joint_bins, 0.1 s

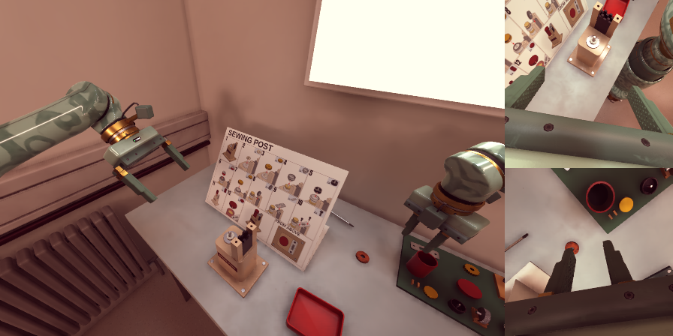R joints 121 71 -119 110 -115 95 -107, 445 -382 143, 1 0 -100, -90 -43 0, 38. L joints 95 52 -74 86 159 -108 -35, 504 209 261, -19 -62 -76, -96 29 0, 110. Torso joints 291. Base. Camera 172 3 542, 81 3 -59, 3 -100 0

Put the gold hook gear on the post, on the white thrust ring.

128 134 126 118 127 129 104 88 128 128 128 128 128 128 128 255 128 128 128 128
